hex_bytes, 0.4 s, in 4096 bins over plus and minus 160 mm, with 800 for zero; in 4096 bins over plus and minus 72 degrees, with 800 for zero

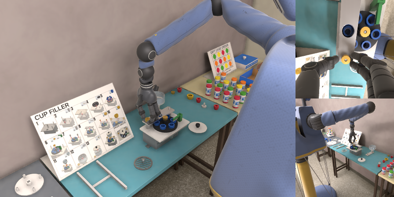R -13 790 1116, 0 100 0, 71 0 -71, 32, tips 0 -28 176, 15 27 178, -15 26 178. Base. Camera 961, -1 52 86, 100 1 0

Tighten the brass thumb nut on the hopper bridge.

7F08098017FF801349C94800800800800800800800800800800800800
